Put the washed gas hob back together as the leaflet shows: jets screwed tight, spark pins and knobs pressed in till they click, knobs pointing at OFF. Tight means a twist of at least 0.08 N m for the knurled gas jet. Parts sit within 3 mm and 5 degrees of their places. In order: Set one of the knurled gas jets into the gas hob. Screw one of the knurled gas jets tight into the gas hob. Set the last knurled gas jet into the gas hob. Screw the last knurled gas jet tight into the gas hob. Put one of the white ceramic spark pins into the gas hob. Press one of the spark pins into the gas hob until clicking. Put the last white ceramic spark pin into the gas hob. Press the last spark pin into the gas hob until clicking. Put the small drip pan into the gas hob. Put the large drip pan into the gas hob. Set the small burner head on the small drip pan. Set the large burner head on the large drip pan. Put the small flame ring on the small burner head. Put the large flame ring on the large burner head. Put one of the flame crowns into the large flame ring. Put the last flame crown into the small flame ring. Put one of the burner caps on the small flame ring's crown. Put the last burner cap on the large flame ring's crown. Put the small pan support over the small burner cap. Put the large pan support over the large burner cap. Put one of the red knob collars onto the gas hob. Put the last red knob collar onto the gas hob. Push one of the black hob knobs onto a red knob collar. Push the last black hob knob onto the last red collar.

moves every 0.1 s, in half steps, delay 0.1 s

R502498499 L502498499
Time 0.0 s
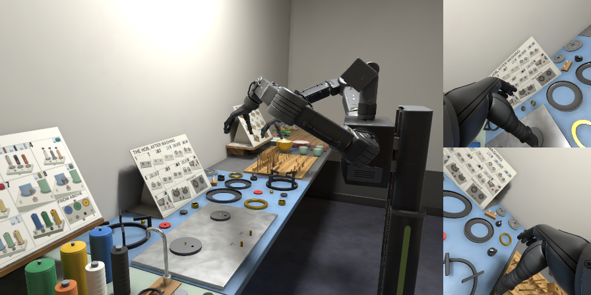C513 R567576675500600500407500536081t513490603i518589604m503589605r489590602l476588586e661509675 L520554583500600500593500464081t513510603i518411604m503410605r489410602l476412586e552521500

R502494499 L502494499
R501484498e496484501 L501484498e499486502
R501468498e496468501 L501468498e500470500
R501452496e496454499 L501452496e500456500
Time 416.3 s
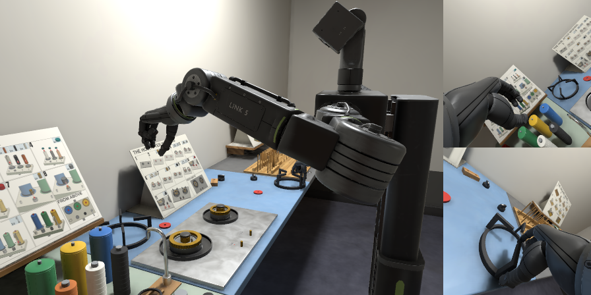C513 R598622649489598517450480584042t513502605i513576605m505537563r492534556l483533550e646520600 L466537431472594520576535445022t513478604i520444605m505444605r492466555l482467550e550527362

Rt500504500i500500501
hold
Rt500503500
Rt500503500i500501500
Rt500503500i500502500
Rt500503500
Rt500504500i500495500m500500499r500500499
Rt501518498i501480500m500500497r500500498l500500499
Rt502531494i502467497r500500497l500500498
Rt503535492i503465495m500500497
Rt503537490i503465493m500500497r500500498l501500498
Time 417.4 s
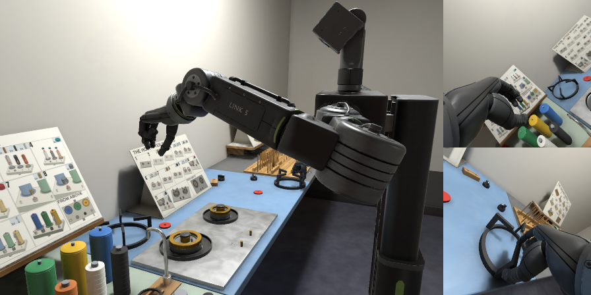C513 R598622649490598517450480584035t513508605i513575606m505537560r492534554l482533549e646520600 L466537431471594520576535445022t513478604i520444605m505444605r492466555l482467550e550527362

R501496498i503465493r500500498l501500498
R501494498m500500497r500500498
R501490498r500500498l500500498
R501488498
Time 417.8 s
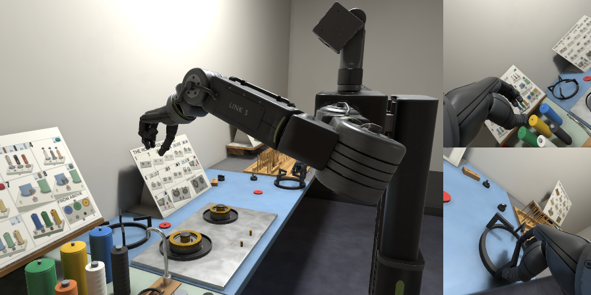C513 R598622649490598516450481584034t513509605i513575606m505537557r492533552l483533546e646520600 L466537431471594520576535445022t513478604i520444605m505444605r492466555l482467550e550527362

R501484498m500500498r500500498l500500498
R501482498
R501476498
R499468498m500501498r500501498l500501499
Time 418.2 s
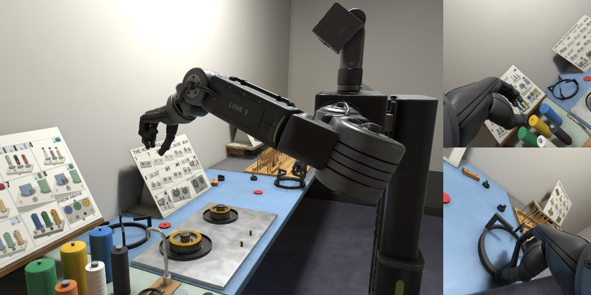C513 R598620649490598516450481584034t513508605i514574606m505537555r492533549l482533544e647518599 L466537431471594520576535445022t513478604i520444605m505444605r492466555l482467550e550527362

R499462498
R501456496
R501462496
hold
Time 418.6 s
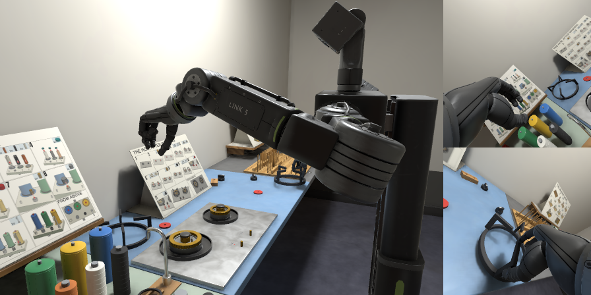C513 R598616649490598516450481584035t513508605i514574606m505538553r492534548l482534543e648515598 L466537431471594520576535445022t513478604i520444605m505444605r492466555l482467550e550527362

hold
hold
R501482498
R501468496
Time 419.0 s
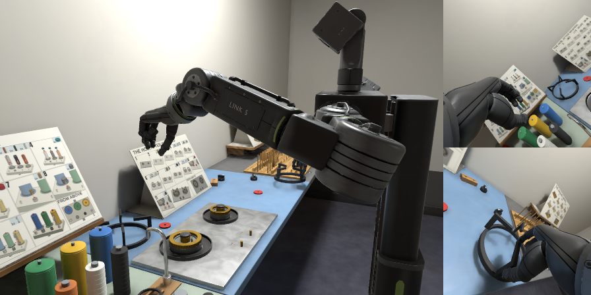C513 R598613649490598516450481584035t512508605i514574606m505538553r492534548l482534543e649513597 L466537431472594520576535445022t513478604i520444605m505444605r492466555l482467550e550527362

R498448493
R491434489
R475428479504496501500
R456432470504490501500t505536490r500501499l500501499
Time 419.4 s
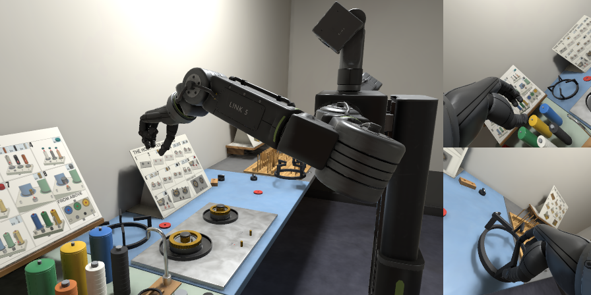C513 R597605648490598516450481584035t512508605i514574606m505538553r492534548l482534543e650506594 L466537431471594520576535445022t513478604i520444605m505444605r492466555l482467550e550527362

R441446459503476503500
R428460452503464503500e492486498
R414470442503458503500e484492506
R402476432503456503500t502537489r499501500
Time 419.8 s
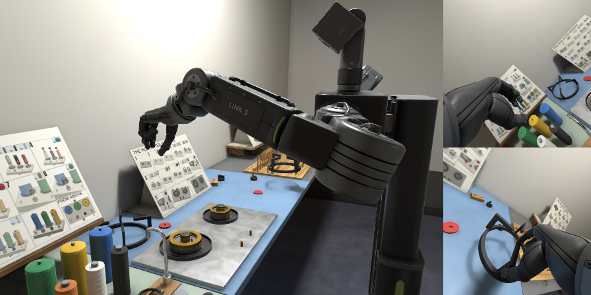C513 R586597641488598515437481576035t515508605i514574606m505538553r492535547l482535542e647501594 L466537431471594520576535445022t513478604i520444605m505444605r492466555l482467550e550527362

R394478426501456502500
R392480423501456502500
R395482420501456502500
R398484416503456503500
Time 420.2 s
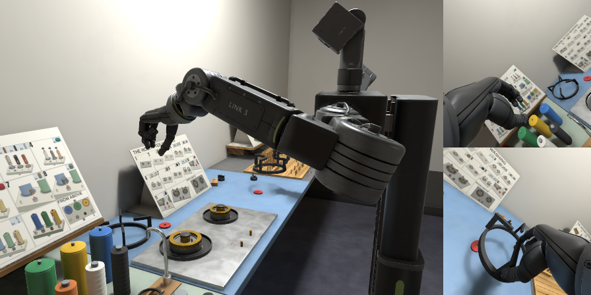C513 R567594628485598511419481556035t515508604i514574606m505538553r491536547l482535542e640501598 L466537431471594520576535445022t513478604i520444605m505444605r492466555l482467550e550527362

R402488409503456505500
R405490406501456504500
R411494399501458504500
R416496398501458504500e442532530
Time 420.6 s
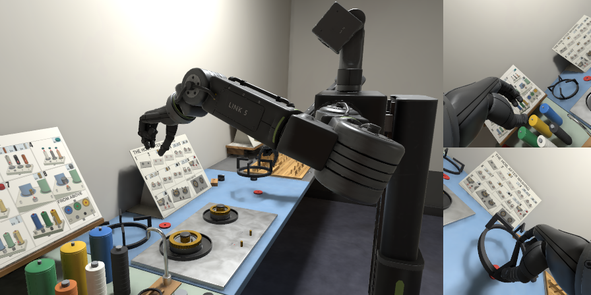C513 R551593615483598508409481536035t514508604i514574606m505538553r491536547l482535542e634503602 L466537431472594520576535445022t513478604i520444605m505444605r492466555l482467550e550527362

R419500393501458504500
R424502390499458504500
R430506390499460504500
R436506393499462504500e440560523
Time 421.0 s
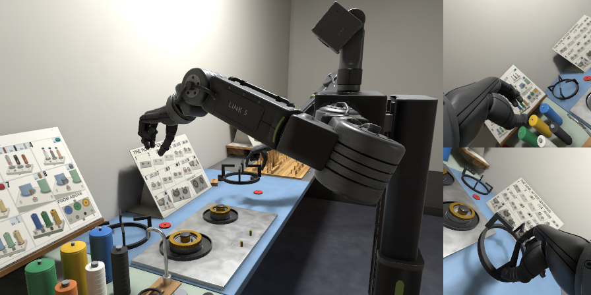C513 R535595594482598503402481508035t514508604i514574606m505538553r491536547l482535542e620510609 L466537431472594520576535445022t513478604i520444605m505444605r492466555l482467550e550527362

R439508396501464504500e421546518
R438508392501462504500e397526512
R440510393498462506500e389512505
R444510400497464505500
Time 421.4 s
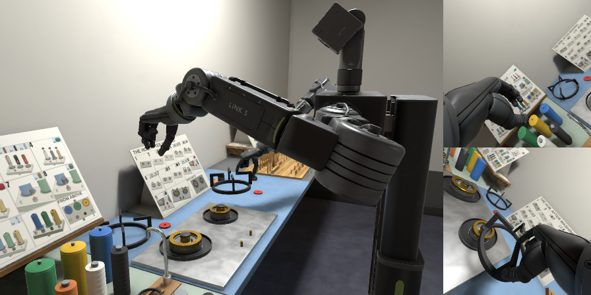C513 R525597577482598500402482488035t514508604i514574606m505538553r491536547l482535542e608514611 L466537431471594520576535445022t513478604i520444605m505444605r492466555l482467550e550528362

R457514420497472505500
R470522442497480505500e425516488
R484528467e441510488
R494528484e450502486
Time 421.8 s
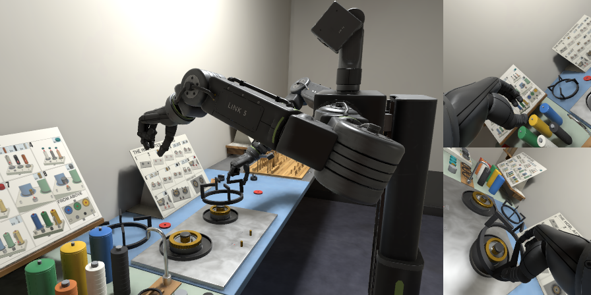C513 R516602561482598496407482469035t514508604i514574606m505538553r491536547l482535542e586515610 L466537430472594520576535445022t513478604i520444605m505444605r492466555l482467550e550527362

R499518496e468500489
R502506501
hold
hold
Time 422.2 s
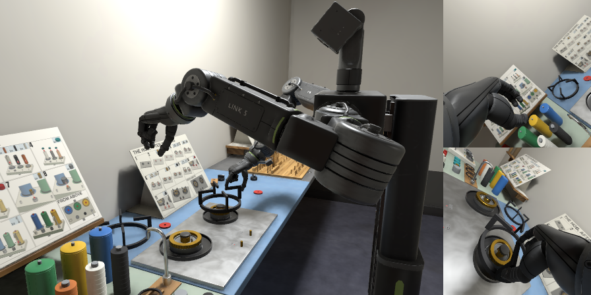C513 R515605560481598495407481469035t514508604i514574606m505538553r491536547l482535542e582515608 L466537430472594520576535445022t513478604i520444605m505444605r492466555l482467550e550527362

hold
hold
R502494501499500504500
hold
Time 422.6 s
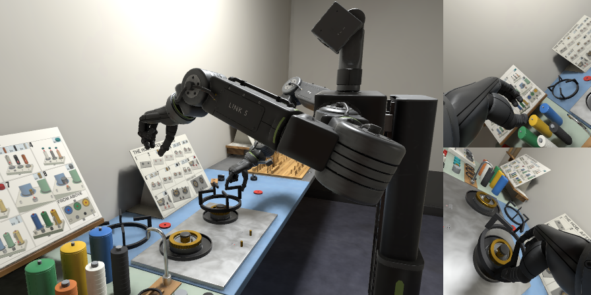C513 R515605560481598495407481469035t514508604i514574606m505538553r491536547l482535542e582515608 L466537430472594520576535445022t513478604i520444605m505444605r492466555l482467550e550527362

hold
hold
hold
hold
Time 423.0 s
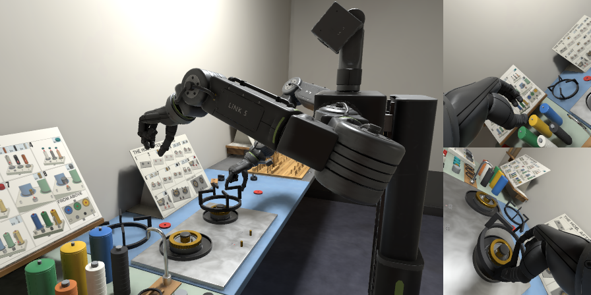C513 R515605560481598495407480469035t514508604i514574606m505538553r491536547l482535542e582515608 L466537430472594520576535445022t513478604i520444605m505444605r492466555l482467550e550527362

hold
hold
R504494499
hold
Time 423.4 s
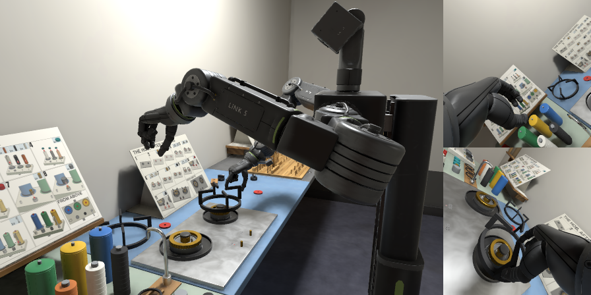C513 R515605560481598495407480469035t514508604i514574606m505538553r491536547l482535542e582515608 L466537430472594520576535445022t513478604i520444605m505444605r492466555l482467550e550527362

hold
hold
hold
hold
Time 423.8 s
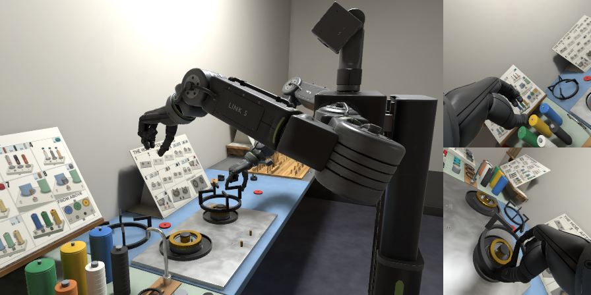C513 R515605560481598495407480469035t514508604i514574606m505538553r491536547l482535542e582515608 L466537430472594520576535445022t513478604i520444605m505444605r492466555l482467550e550527362

hold
R502498499 L504502499
R502510499e504516501 L504516499e498518501
R502526499e504532501 L502532499e498534501
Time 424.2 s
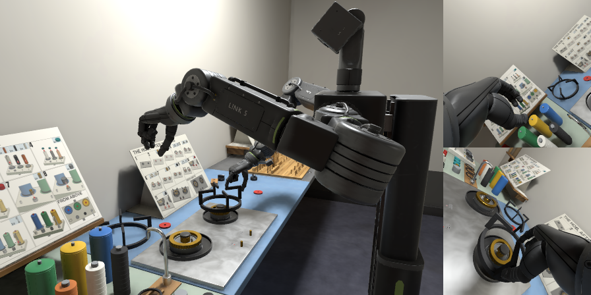C513 R515606560481598495407480469035t514508604i514574606m505538553r491536547l482535542e582515608 L466537430472594520576535445022t513478604i520444605m505444605r492466555l482467550e550527362

R502536501e506544502 L502540501e496546501
R502532501t502536490e506540502 L502534501e496540501
Re508530502 L504520501e498524501
R504502499 L504508499
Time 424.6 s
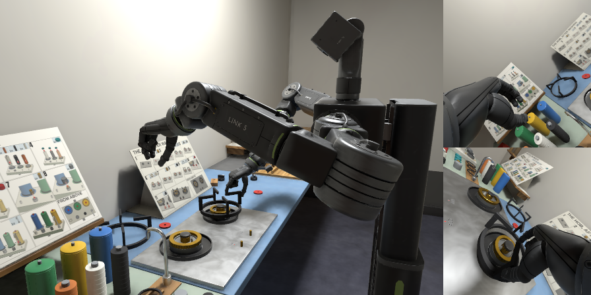C513 R515613560481598495407481469035t514508604i514574606m505538553r491536547l482535542e582522608 L466544430472594520576535445022t513478604i520444605m505444605r492466555l482467550e550535362

hold
hold
hold
hold
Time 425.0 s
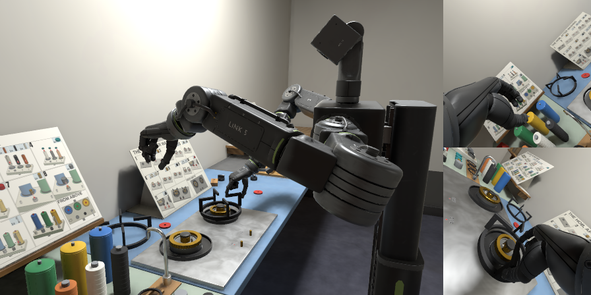C513 R515613560481598495407480469035t513508604i514574606m505538553r491536547l482535542e582522608 L466545430472594520576535445022t513478604i520444605m505444605r492466555l482467550e550535362

hold
Rt504537490i502466493
hold
hold
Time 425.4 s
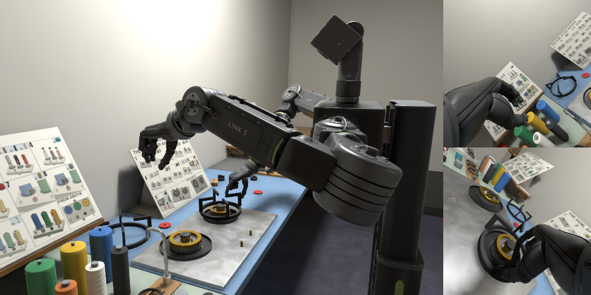C513 R515613560481598495407480469035t513508604i514574606m505538553r491536547l482535542e582522608 L466545430472594520576535445022t513478604i520444605m505444605r492466555l482467550e550535362

R502496501498498506500
R501502502e498504499
R501506502498498508500e490498497
R501506502
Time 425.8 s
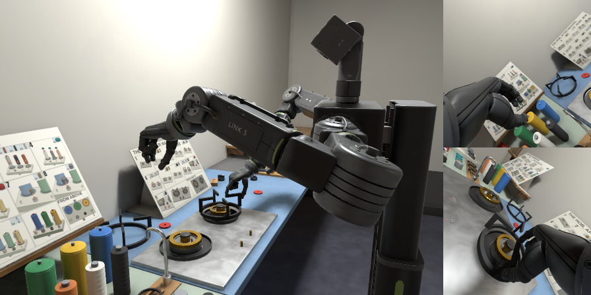C513 R515614560480598495407479468035t514508604i514574606m505538553r491536547l482535542e581522608 L466545430472594520576535445022t513478604i520444605m505444605r492466555l482467550e550535362

R502506499e483498493
R504506499e480496490
R504506499e480496490
R502506501e480496490
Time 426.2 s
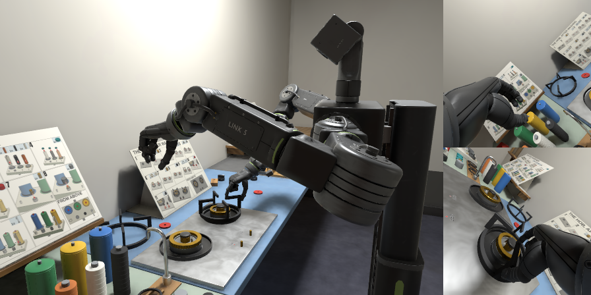C513 R515616560479598494408478468035t514508604i514574606m505538553r491536547l482535542e577521606 L466545430472594520576535445022t513478604i520444605m505444605r492466555l482467550e550535362

R502506501e480494490
R502508501e475496487
R502508499e475496487
R502506499e471494484
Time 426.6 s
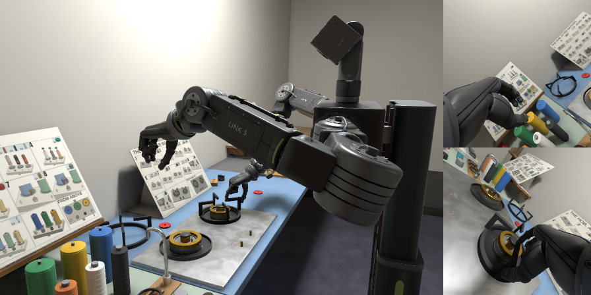C513 R515618560479598494408478468035t514508604i514574606m505538553r491536547l482535542e572520604 L466545430472594520576535445022t513478604i520444605m505444605r492466555l482467550e550535362

R502504499e478496488
Re488502492
hold
R502494501
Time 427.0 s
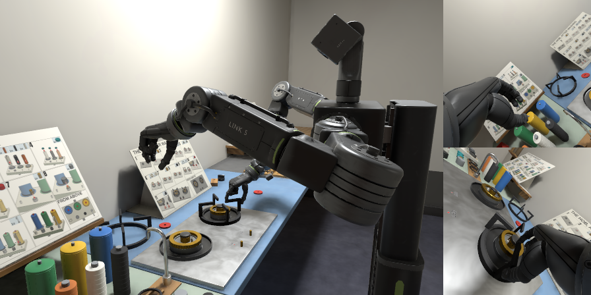C513 R515619560478597494408478468035t513508604i514574606m505538553r491536547l482535542e569518602 L466545430472594520576535445022t513478604i520444605m505444605r492466555l482467550e550535362

hold
hold
hold
hold
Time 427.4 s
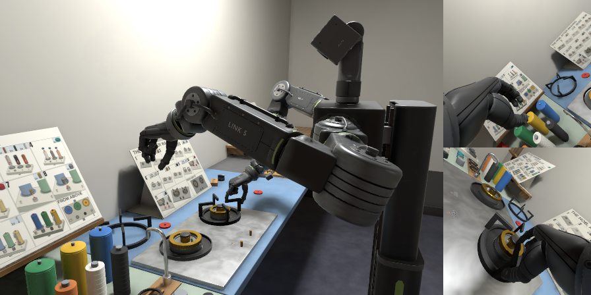C513 R515619560479598494408478468035t514508604i514574606m505538553r491536547l482535542e570518602 L466545430472594520576535445022t513478604i520444605m505444605r492466555l482467550e550535362

hold
R504498499
R504500499
hold
hold
R502494501
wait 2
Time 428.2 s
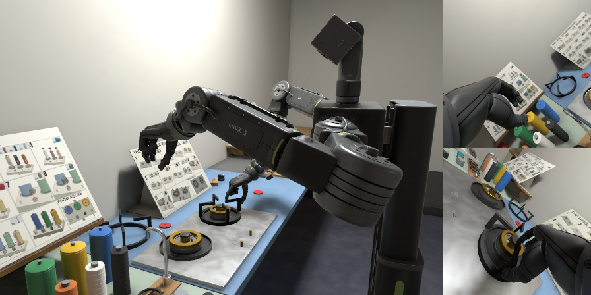C513 R515619560479598494408478468035t514508604i514574606m505538553r491536547l482535542e570518602 L466545430472594520576535445022t513478604i520444605m505444605r492466555l482467550e550535362

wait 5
Rt503535492i501468494
R502502499500500500500t502517498i500484499
R502504499t500499500i501500500
Ri501501500
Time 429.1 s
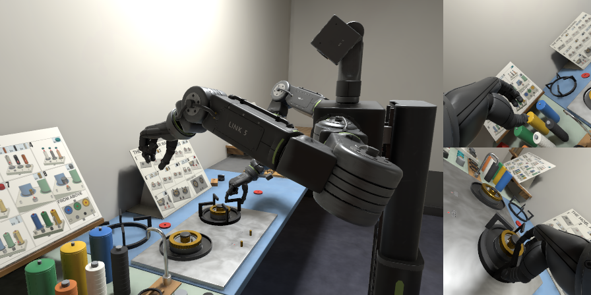C513 R515619560480598495408479468037t514507604i513575606m505538553r491536547l482535542e569518602 L466545430472594520576535445022t513478604i520444605m505444605r492466555l482467550e550535362

Rt500499500i501501500
Rt500499500i500501501
Rt500498500i500502501
Rt500491500i500507500m500499504r500498502l500499501
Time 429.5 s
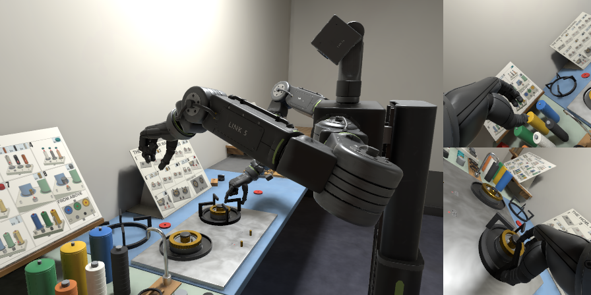C513 R515619560479598494408478468041t513505604i514578606m505538553r491536547l482535542e569518602 L466545430472594520576535445022t513478604i520444605m505444605r492466555l482467550e550535362

Rt499493500i499508499m500498506r500498505l500498504
Rt499496500i499505499m500499506r500498505l500499503
Rt500501500i499499500m500500505r500500503l501499505
R501498502499500498500i499497500m500501504r500500502
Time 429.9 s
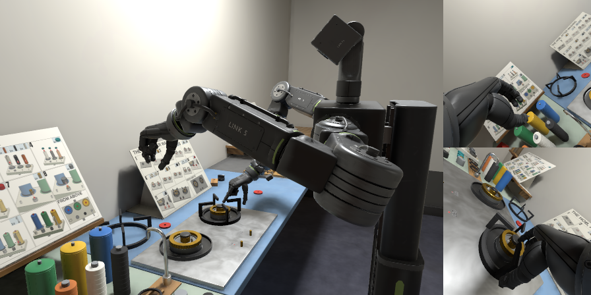C513 R515619560479598494408478468049t513498604i513584605m505536559r491533552l482533546e569519602 L466545430472594520576535445022t513478604i520444605m505444605r492466555l482467550e550535362

R501498502497498495500t500501500i500496500m500500503l501499503
Ri500497500r500500502
Ri500498500l500500501
Rr500500502l500500501
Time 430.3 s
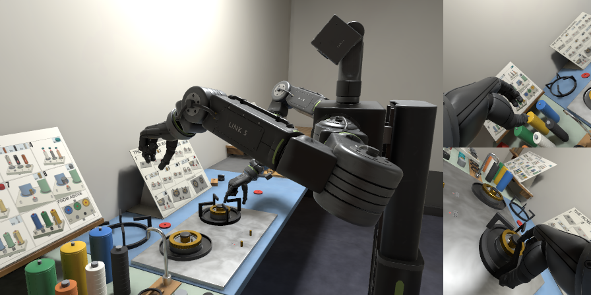C513 R515619560481598493408480467046t513499604i513579606m505536562r491534554l482533550e570518602 L466545430472594520576535445022t513478604i520444605m505444605r492466555l482467550e550535362

R502498501
Rt500505500i500496500
hold
Rt500505500
Rt500505500i500502500
Rt500504500
Rt500504500
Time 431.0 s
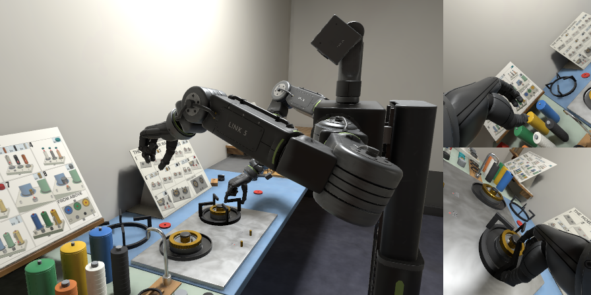C513 R515619560481598493408480467039t513506604i513579606m505536562r491533555l482532550e570518602 L466545430472594520576535445022t513478604i520444605m505444605r492466555l482467550e550535362

Rt500505500i500495500
Rt501518499i501480500m500500498r500501498l500501498
Rt502531494i502467496m500500497r500500497l501500498
Rt503536491i503464494l501500498
Rt503537490i503465493m500500497r500500498l501500498
Rm500500497r500500498
Ri503465493r500500498l500500498
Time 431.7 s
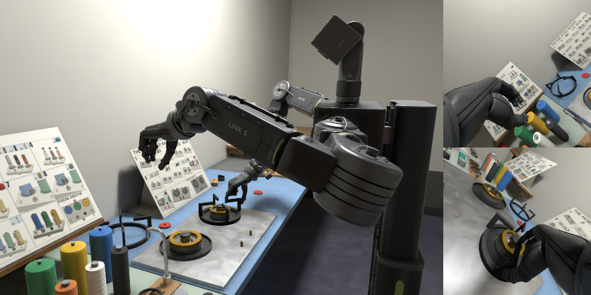C513 R515619560482598493407481467034t513509605i512574606m505536558r492534551l483533547e570518602 L466545430472594520576535445022t513478604i520444605m505444605r492466555l482467550e550535362

Rm500500497r500500498l500500498
hold
Rm500500498r500501498l500501498
Rm500500498r500501498
hold
R502498501
R502494501m500501499r500501499l500501499
hold
R502494499499498502500
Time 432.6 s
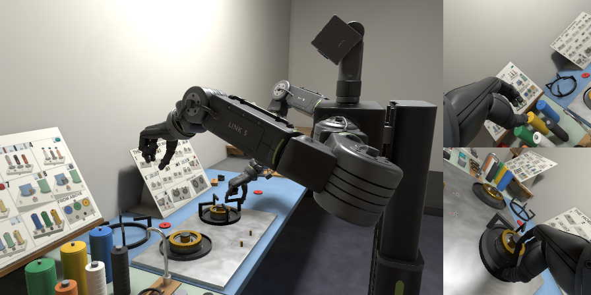C513 R515619560482598493407481467034t513509605i512574606m505537553r492535548l482534543e570518602 L466545430472594520576535445022t513478604i520444605m505444605r492466555l482467550e550535362

R502494499500496500500
hold
R502494499
hold
